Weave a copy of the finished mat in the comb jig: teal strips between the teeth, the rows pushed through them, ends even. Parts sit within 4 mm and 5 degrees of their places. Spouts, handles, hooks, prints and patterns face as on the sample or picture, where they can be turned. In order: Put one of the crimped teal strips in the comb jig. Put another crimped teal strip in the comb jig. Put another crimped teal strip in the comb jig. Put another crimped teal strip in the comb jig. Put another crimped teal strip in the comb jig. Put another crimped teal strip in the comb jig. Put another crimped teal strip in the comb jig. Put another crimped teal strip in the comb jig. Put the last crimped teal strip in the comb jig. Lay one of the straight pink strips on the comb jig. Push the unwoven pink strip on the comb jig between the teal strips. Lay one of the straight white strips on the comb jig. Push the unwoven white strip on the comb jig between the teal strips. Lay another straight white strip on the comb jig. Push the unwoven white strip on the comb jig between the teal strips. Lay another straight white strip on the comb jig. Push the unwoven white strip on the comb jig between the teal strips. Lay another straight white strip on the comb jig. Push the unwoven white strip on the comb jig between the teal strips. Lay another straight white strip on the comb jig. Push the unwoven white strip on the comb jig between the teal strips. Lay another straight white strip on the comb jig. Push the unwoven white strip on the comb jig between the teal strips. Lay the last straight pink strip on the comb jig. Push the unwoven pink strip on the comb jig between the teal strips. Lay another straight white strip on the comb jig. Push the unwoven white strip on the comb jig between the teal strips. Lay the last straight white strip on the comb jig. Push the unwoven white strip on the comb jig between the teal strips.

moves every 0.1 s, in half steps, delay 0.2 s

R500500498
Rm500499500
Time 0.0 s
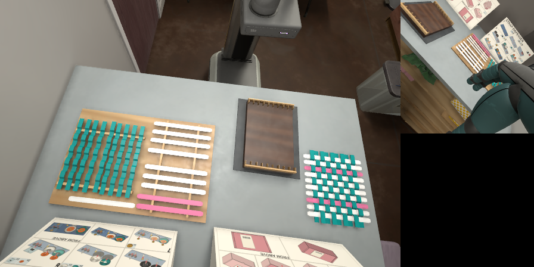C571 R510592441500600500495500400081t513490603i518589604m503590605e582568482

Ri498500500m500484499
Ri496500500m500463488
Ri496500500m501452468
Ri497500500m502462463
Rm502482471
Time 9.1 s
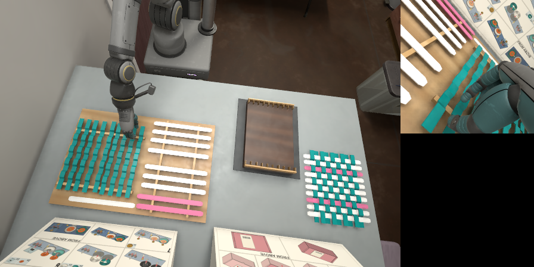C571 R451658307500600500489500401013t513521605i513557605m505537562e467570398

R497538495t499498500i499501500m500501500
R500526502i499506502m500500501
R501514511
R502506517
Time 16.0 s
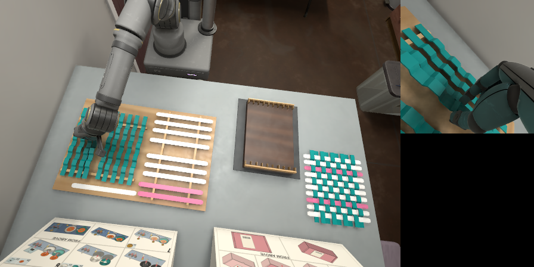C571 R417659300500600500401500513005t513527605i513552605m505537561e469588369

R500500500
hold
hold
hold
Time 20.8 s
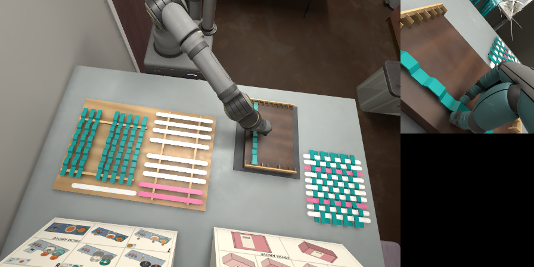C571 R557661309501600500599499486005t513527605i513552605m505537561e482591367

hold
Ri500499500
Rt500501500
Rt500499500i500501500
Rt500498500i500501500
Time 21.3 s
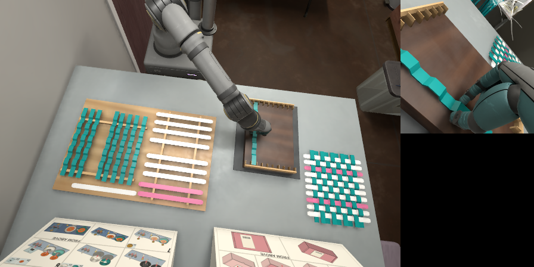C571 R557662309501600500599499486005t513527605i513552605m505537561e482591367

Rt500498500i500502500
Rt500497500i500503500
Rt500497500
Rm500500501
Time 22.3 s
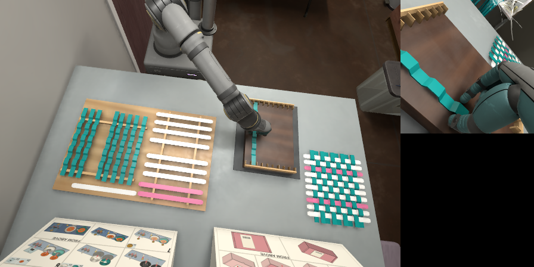C571 R557662309501600500599499486011t513523605i513556606m505537562e482591367

R466454498
R431458495
R394466494
R362476492
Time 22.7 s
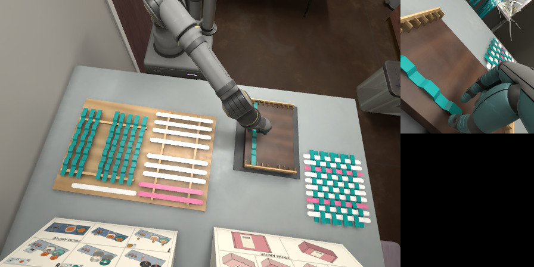C571 R555657309501600500599499485011t513523605i513556606m505537562e481589368

R341484491
R331492490
R327496489
R327500489
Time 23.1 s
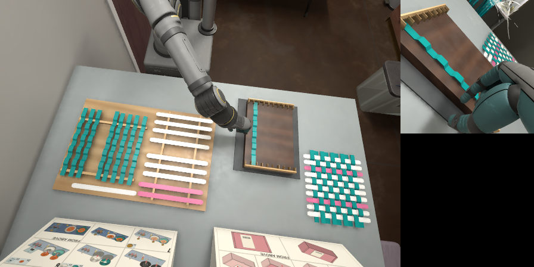C571 R535653308501600499599499485011t513523605i513556606m505537562e471584373

R327500489
R327500489
R327500489
R327498489
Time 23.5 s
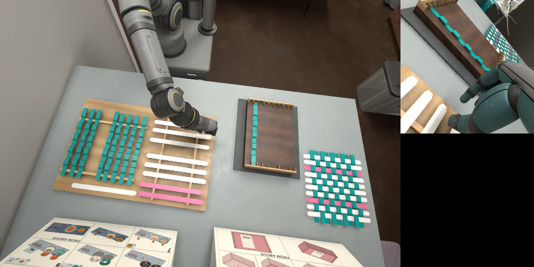C571 R508653305501600499599499486011t513523605i513556606m505537562e460582377

R327500489501498502500
R325500489
R327500489
R325500489
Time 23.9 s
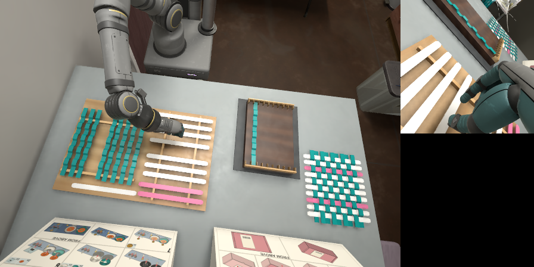C571 R481653303501600499599499486011t513523605i513556606m505537562e452583379

R327500491
R327504489
R333508491
R348516490
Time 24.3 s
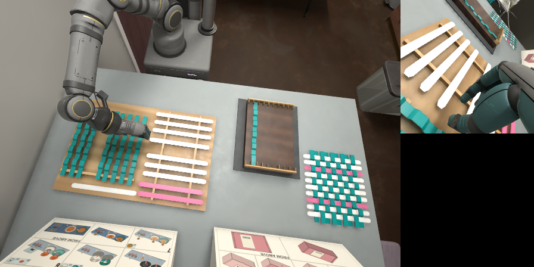C571 R458653302500600500599500486011t513523605i513556606m505537562e444589378

R370522492
R408526495
R443528498
R471520499
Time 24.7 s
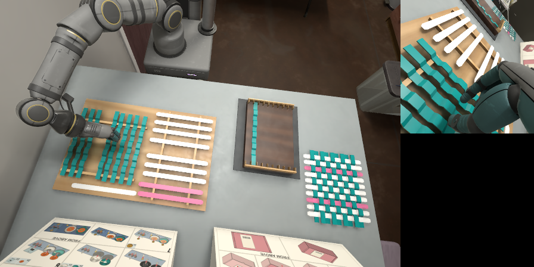C571 R432655300500600500599500486011t513523605i513556606m505537562e436601372

hold
R496504499
hold
hold
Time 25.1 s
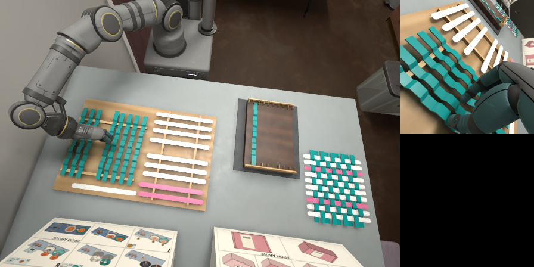C571 R426658299500600500599500486011t513523605i513556606m505537562e434608370

hold
hold
R502498500
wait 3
R496508501
R490520499
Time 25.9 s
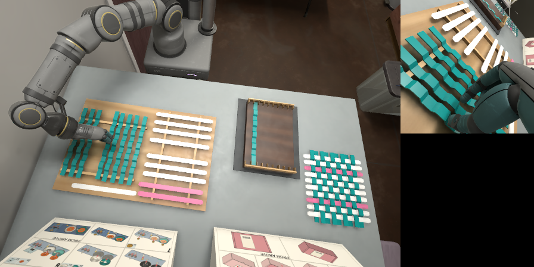C571 R426658300500600500599500486011t513523605i513556606m505537562e434608370

R487528501
R490532499500498498500
R491526502
R491516502
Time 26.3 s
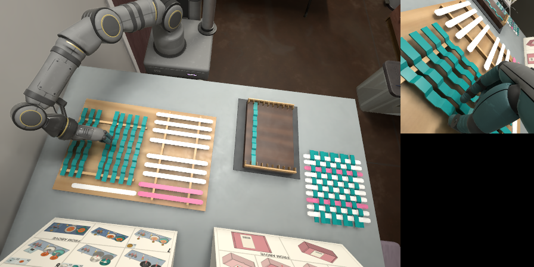C571 R425661300500600500599500486011t513523605i513556606m505537562e434609370

R489508501500500500500
R489504501
R494504500
R500506500
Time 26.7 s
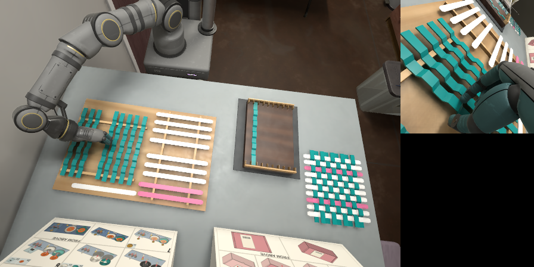C571 R424664300501600500599499487011t513523605i513556606m505537562e433612369

hold
R504504499
hold
hold
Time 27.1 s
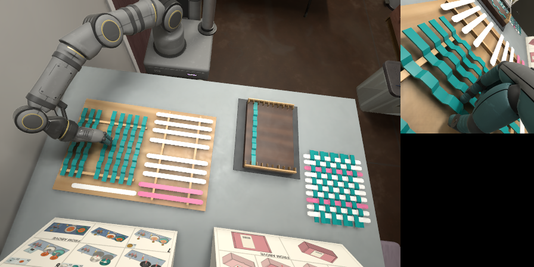C571 R423665300501600500599499487011t513523605i513556605m505537562e433612369

hold
Rt500506500i500495500
hold
Ri500494500
Rt500505500i500494500
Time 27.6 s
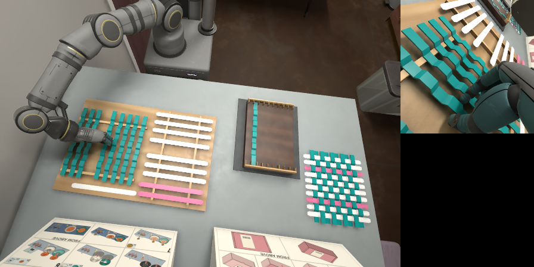C571 R424665300501600500599499487010t513523605i513555606m505537562e433612369

Rt500502499i500497499m500500499
hold
R500496500m500500498
R500490500
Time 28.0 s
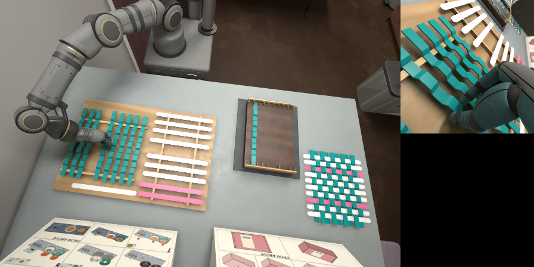C571 R424665300501600500599499487005t513527605i513551606m505537562e433612369

R500480500
R500470500
R500464500
R500466500
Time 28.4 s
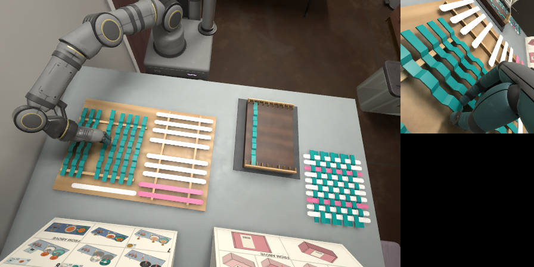C571 R424663300501600500599500487005t513526604i513551605m505537561e433612369

R500474500
hold
hold
hold
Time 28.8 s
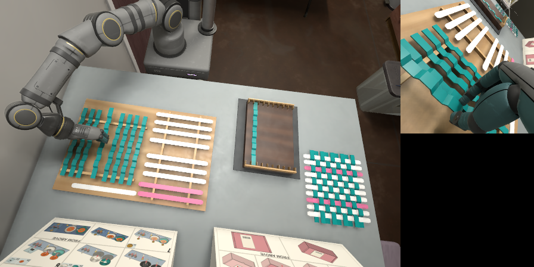C571 R424658300500600500599500487005t513526604i513551605m506537561e434611369

hold
R504488501
R514476501
R540462504
